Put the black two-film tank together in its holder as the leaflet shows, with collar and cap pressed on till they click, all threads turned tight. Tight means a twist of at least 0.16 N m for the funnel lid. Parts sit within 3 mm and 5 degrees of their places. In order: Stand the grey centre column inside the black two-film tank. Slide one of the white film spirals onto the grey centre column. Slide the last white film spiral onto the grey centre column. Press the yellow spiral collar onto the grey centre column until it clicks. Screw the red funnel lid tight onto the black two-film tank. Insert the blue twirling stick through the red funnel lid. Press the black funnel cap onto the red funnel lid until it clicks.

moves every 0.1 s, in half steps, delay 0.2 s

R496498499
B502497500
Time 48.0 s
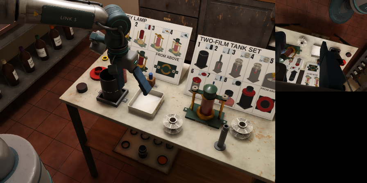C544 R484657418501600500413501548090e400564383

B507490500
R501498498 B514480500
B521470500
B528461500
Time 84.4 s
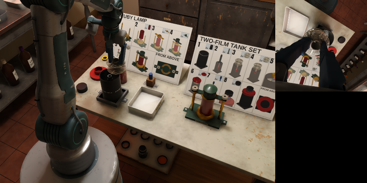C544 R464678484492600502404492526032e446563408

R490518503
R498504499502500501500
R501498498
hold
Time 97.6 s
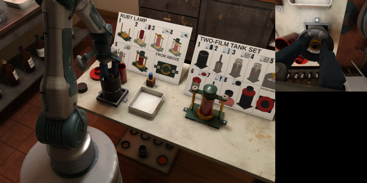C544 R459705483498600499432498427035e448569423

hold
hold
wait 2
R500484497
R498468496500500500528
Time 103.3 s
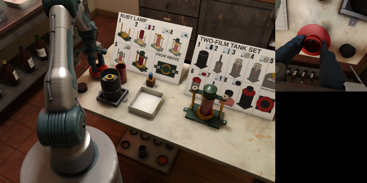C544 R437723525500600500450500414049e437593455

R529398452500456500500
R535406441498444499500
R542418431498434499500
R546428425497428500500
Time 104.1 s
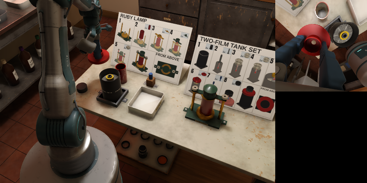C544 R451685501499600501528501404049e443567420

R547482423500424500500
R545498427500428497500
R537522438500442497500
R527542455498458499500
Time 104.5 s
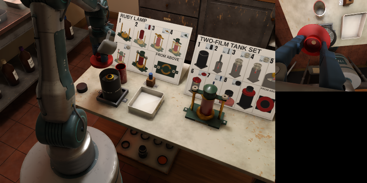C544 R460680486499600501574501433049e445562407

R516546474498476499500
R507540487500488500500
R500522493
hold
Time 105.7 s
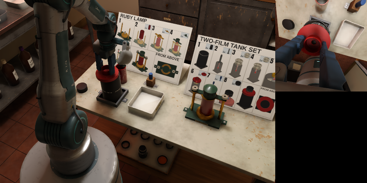C544 R466691480499600500589501455049e448564412

R500514500
R500516497
R500514497
R501508498
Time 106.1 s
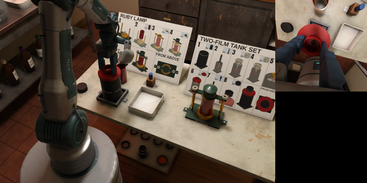C544 R467694483500600500589500455049e449566416

hold
hold
R499500494500516500500
R496500492500532500500
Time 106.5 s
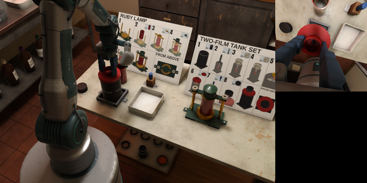C544 R467696483500600500590500455049e449566417

R494500488500554500500
R489500487501572498500
R485500487501586498500
R484500488500590500500
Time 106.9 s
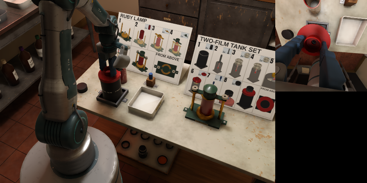C544 R466696482500600500568500427049e448566416

R481500492500592500500
R480500493500592500500
R481500496500594500500
R480500500500594500500
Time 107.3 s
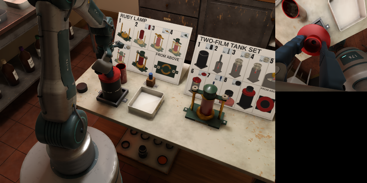C544 R462696480500600500509500400049e447565415

R480500503500592500500
R483500507500592500500
R486500510500592500500
R486500512500592500500
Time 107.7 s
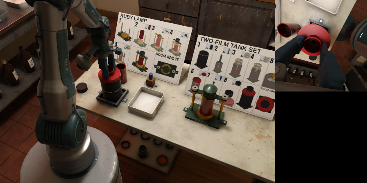C544 R458696481501600500445500416049e445565415

R490500515502592501500
R492500514502592501500
R496500517502594501500
R500502517501594498500
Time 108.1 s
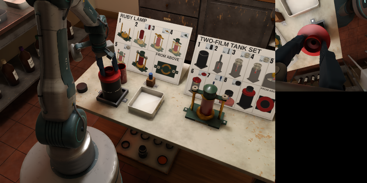C544 R456696484500600499408500461049e445566417

R503502517501592498500
R506500516501592498500
R510500514501592498500
R512500514501592498500
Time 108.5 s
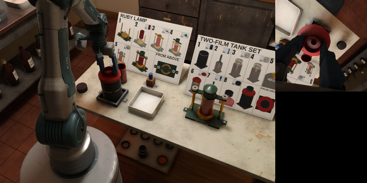C544 R456696489499600500406500534049e445567420

R515502510500592497500
R519502508500594497500
R520500507500594497500
R520502502500592497500
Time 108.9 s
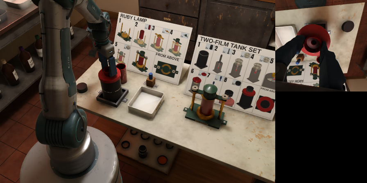C544 R458696492499600500440499580049e446568422

R521502498498592496500
R521500495497592498500
R520500492497592498500
R520500490498592499500
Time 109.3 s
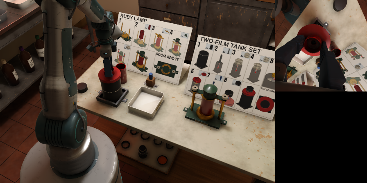C544 R462696493499600501504499600049e448569423

R518500486498592499500
R517500483498592499500
R514500480497592500500
R510500480497590500500
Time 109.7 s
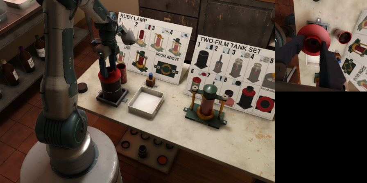C544 R466696491500600501571499570049e449568422

R507500480497586500500
R504500481497580500500
R502500484497564500500
R499500487497544500500
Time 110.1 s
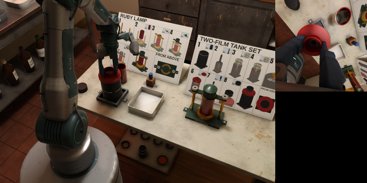C544 R468697487500600501599500515049e450567420

R500500493497522500500
R501500496499508502500
hold
hold
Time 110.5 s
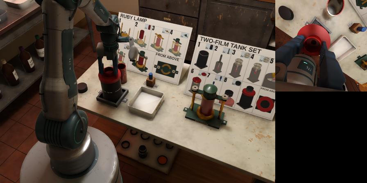C544 R468697486500600500600500494049e450567419

R500500497500500500510
R500498497500500500508
R502498497
R504496498500496500500
R503496502500478500500
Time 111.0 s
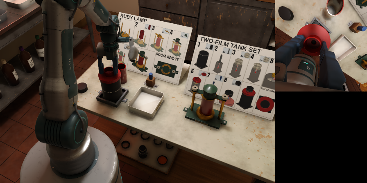C544 R468697486500600500600500493057e450567419

R501496508500456500500
R497498515499432502500
R494498518500416500500
R494498515502422501500
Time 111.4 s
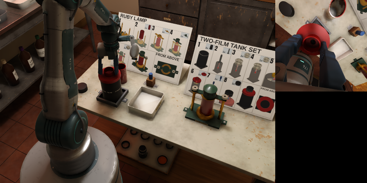C544 R469696487500600500599500515057e450568421

R493496510502442501500
R494498501502468501500
R495498497500488500460
R498498496500500500460
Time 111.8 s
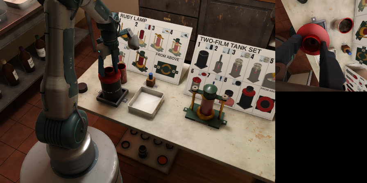C544 R468696490500600500581500558057e450569422

R500498497500502500460
R500498497
R500498497500500500490
R500498497500500500490
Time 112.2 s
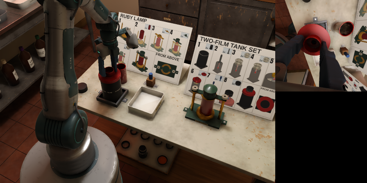C544 R467696490500600500578500562049e449568422

R500498497500500500490
hold
R500498497500502500500
R501498496500510500500
R503498492500522500500
R504498491500530500500
R504498491500534500500
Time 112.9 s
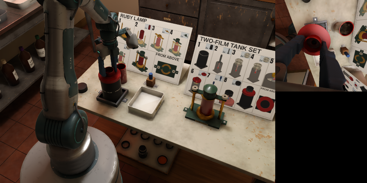C544 R467696490500600500581500558049e449568422

R504498491500536500500
R503498490500536500500
R503498490500532500500
R503498492498526499500
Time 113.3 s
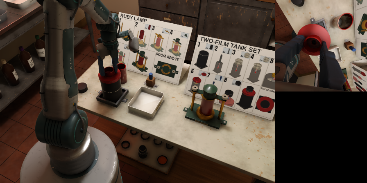C544 R468696489500600500592500540049e450568421

R502498494498516499500
hold
hold
R501498496501504498512
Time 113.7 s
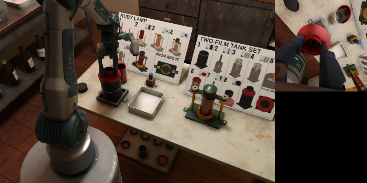C544 R468696488500600500597500524049e450568420

hold
hold
hold
hold
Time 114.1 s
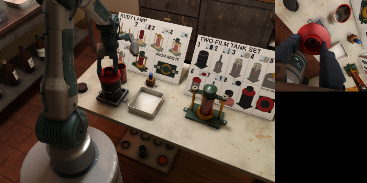C544 R468697487500600500597500522061e450568420

hold
R503484500
R506470499
R506454499
R504446498500498500473
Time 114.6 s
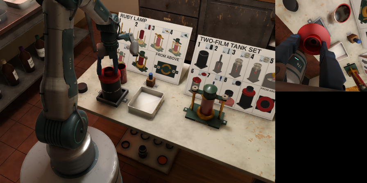C544 R468695488500600500598500522061e449567419

R504450501500486500500
R509460504500470500500
R523474512500452500500
R538484520501436498500
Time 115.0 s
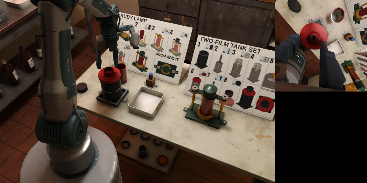C544 R469686488500600500597500526059e448565414

R553500528501426498500
R563514533502424497500
R572528537504424498500
R576536537504422498500
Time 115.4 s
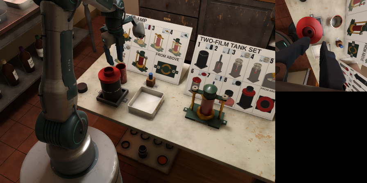C544 R477683492501600501577499564034e451566416

R578542539504422501500
R575548539504422501500
R571552538506422499500
R564554534506422499500
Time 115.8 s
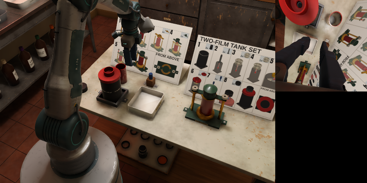C544 R492690500501600503531497595034e460573426

R552556527506426499500
R539558521504434501500
R523550512504448501500
R511536505503464500500
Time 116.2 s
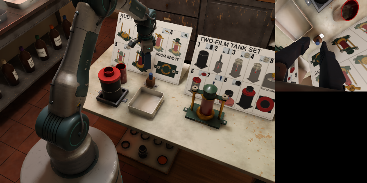C544 R506702507498600505476495597034e470582436

R503516500503482500500
hold
hold
hold
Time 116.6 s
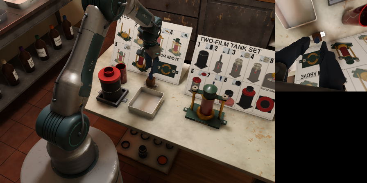C544 R510710509496600506449493586034e474588440

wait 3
R498498499
hold
hold
R498510499
R498526499
R500536497
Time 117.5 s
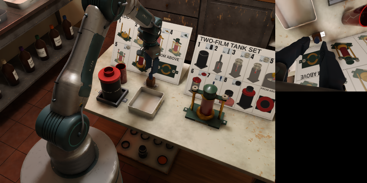C544 R510710509496600506450493586034e474588441

R500536497
R499528494501500498500
R500518493
R500508493
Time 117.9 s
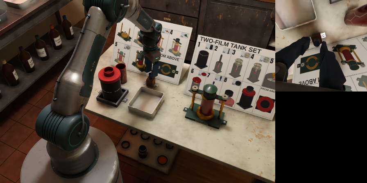C544 R510718509496600506450493586034e476591443

hold
hold
R498496499500500500466
hold
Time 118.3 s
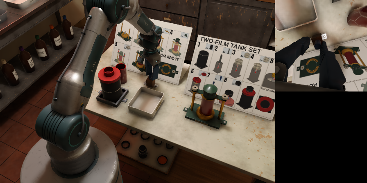C544 R510720508497600506450493586034e476592444

hold
hold
hold
hold
hold
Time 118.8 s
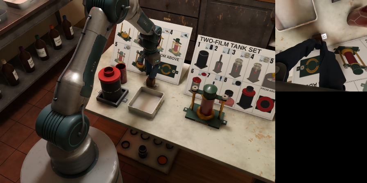C544 R510720509497600506450493586018e476592444

hold
R500482497
R498462499
R498448499
R498442499
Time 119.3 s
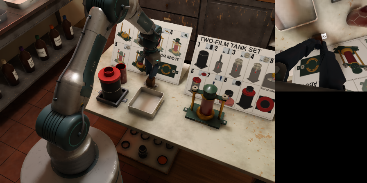C544 R510717509497600506450493586018e475590442

R498440499
R495438497500498500500
R478434489500490500500
R460428481500482500500
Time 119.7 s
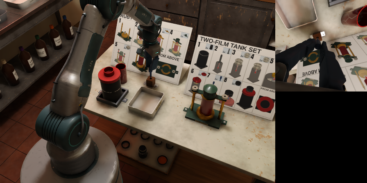C544 R510706508497600506450493586018e473586439

R439428471499472502500
R428430466499466502500
R424434465499464502500
R422436464499464502500
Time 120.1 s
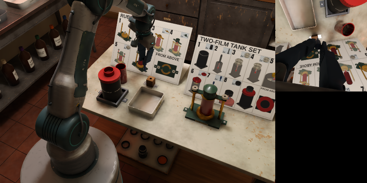C544 R498690503496600506434493575018e464575428

R422440464499464502500
R421440463499464502500
R421442463499462502500
R422446464499462502500
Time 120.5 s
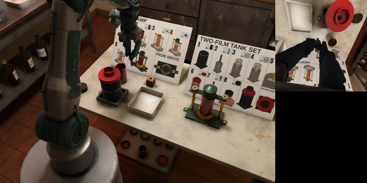C544 R482678497495600505417493556018e454567417

R424456465499464502500
R427468465499466502500
R438490470499472502500
R453508476499478502500
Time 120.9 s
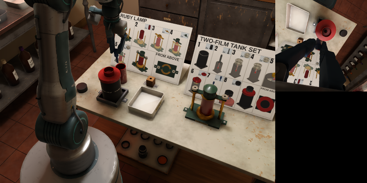C544 R468669491494600503407494535018e448563409

R472524485499486502500
R486528492
R495520497
R500504497500498500500
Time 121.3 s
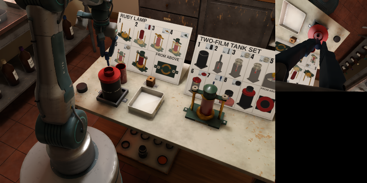C544 R459672487494600501403493522018e445562405

hold
hold
R500498497
hold
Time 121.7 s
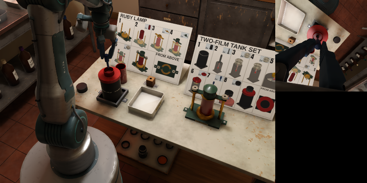C544 R459674487493600501402493521018e445562406

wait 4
R502498497
hold
hold
hold
R500514497500502503500
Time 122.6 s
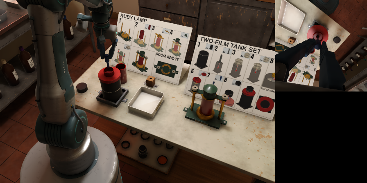C544 R459674487493600501402493521018e445562406

R501532498499502504500
R501546498499500504500
R501550498500500503500
R501550496
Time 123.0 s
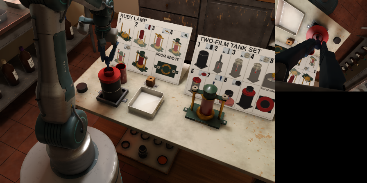C544 R459680487491600501403491522018e446563410

R501546496
R500534497
R500522497
R500508497
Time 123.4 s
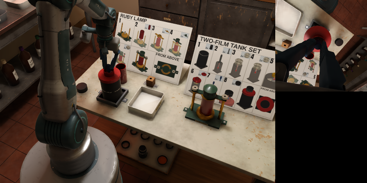C544 R460690487490600501403491522018e448565415

hold
hold
R501498498500500500510
R501498498500500500509
R500498497
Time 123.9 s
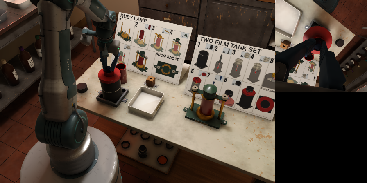C544 R460691487491600501403491522018e448566416

hold
hold
hold
hold
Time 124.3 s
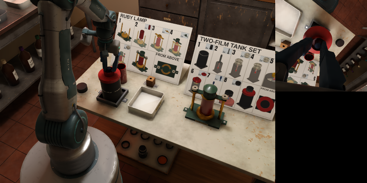C544 R459691487491600501403491522027e448566416

hold
R498484499
R498470499500500500540
R496454499500500500540
R490446500500500500540
R467456508501500498540
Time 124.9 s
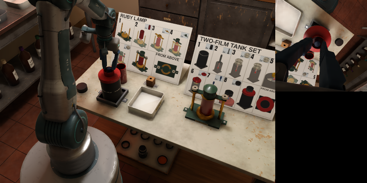C544 R459686487491600501403491522029e447564413

R444474516501500496524
R419494523499498494500
R407508530499498494500
R402518531
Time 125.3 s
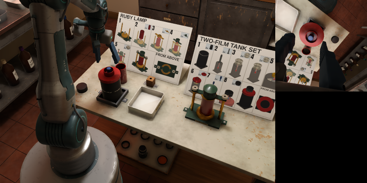C544 R449680490494600501403493521072e442564412

R403524529500500497500
R408536525501500496500
R415550523501500496500
R429568520501500498500
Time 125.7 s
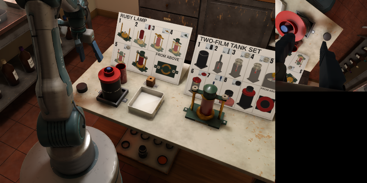C544 R429686497498600500402498521072e435567420

R444582516501500498500
R459592513
R470596508
R483594503502500501500
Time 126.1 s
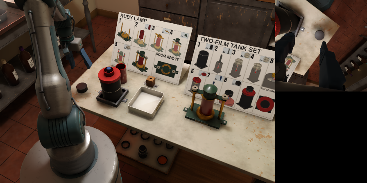C544 R417700501500600500402500521072e430572429

R491586499
R497566498
R500542497
R502518497
